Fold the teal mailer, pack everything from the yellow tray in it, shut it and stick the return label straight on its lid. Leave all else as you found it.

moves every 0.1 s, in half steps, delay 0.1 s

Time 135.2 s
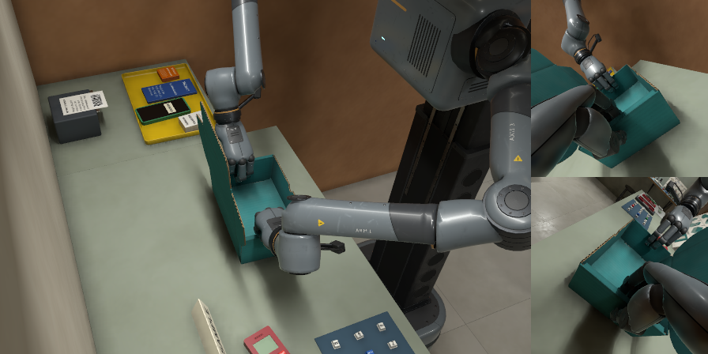C545 R495736486495599509538511408003t517538622i525558623m506557622r486543556e497631572 L514733431492596525531527409003t516459620i525440624m506440623r486457557e600653383

Rt504524489i499491497m500493497 L493522511481500493500t504483493i499510496m500508496
Rt503523490 L495528511481500493500t503484493
Rt503522491i499492498m500494498 L495532511482500491500t503485494i499509497m500507497
L496536509482500491500
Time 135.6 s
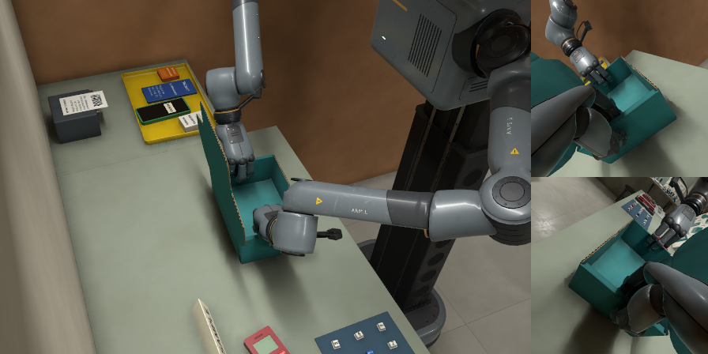C545 R495736486494599509538511408004t516537622i525558623m506557622r486543556e497631572 L514734431496599511531512406004t516460620i525440623m506440622r486457557e597649382

Rt503521491 L496534509480500491500t503485495m500506498
Ri499493497 L498534508480500491500i499507498
Rt503521492 L498536508482500491500
L499534504489500493500r500500501
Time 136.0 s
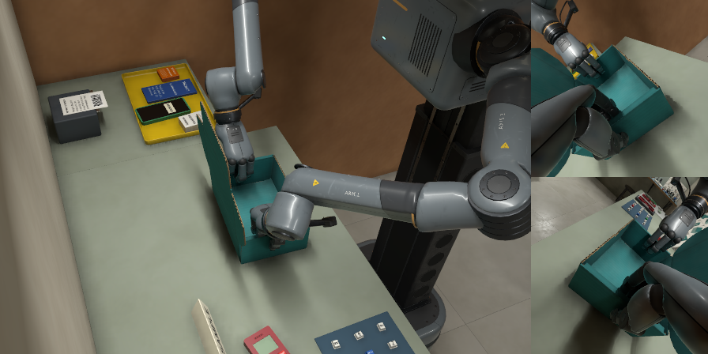C545 R495736486494599509538511408004t516537622i525558623m506557622r486543556e497631572 L513736432500600496532497405004t517463621i525442623m506442622r486457555e592647383

Rt503520492m500495498 Lm500503499
hold
hold
hold
R500502500t501510497i500496499m500497499 L502510500t501491497i500502499m500501499r500500501
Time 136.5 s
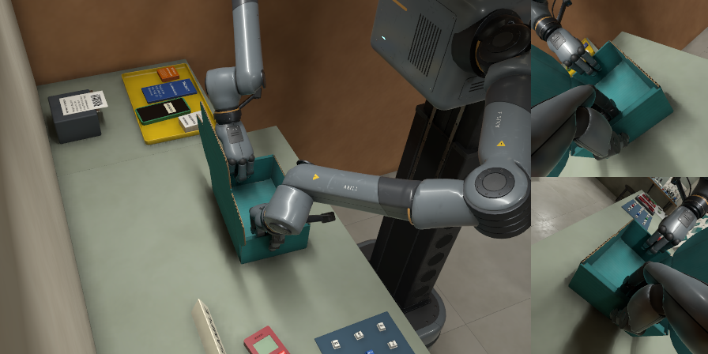C545 R495736486494599509538511408004t516537622i525558623m506557622r486543556e497631572 L513736432501600493532493405005t517464622i524443623m506443621r486457554e591646383

R500492498t500499500i500499500m500499500 L502494500t500499500i500501500m500501500r500500501e499488498
R499492496i500501500m500501500 L500492500t500501500i500499500m500499500
Rt500499500i500502500m500502500 Lt500502500i500499500m500499500r500500499
R504496501t500499500i500503500m500503500 Lt500502500i500498500m500498500
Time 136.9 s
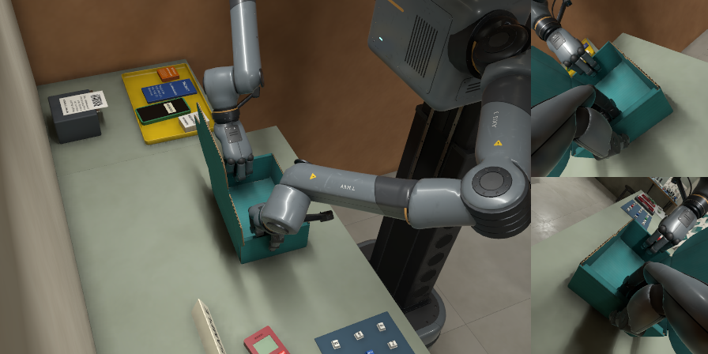C545 R495735486496599510538511408008t516534623i525559623m506558622r486543556e497630573 L513735432503600494532493405008t517466622i525442623m506442622r486457555e591645382

Rt500498500i500503500m500503500 Lt500502500i500497500m500497500
Rt500491500i501507501m500507501r500499504 Lt500507500i501494500m500494501r500502504
Rm500506502r500497506 Lt500507501i501493501m500493502r500503506
Rm500506502r500497507 Lm500494502r500502509
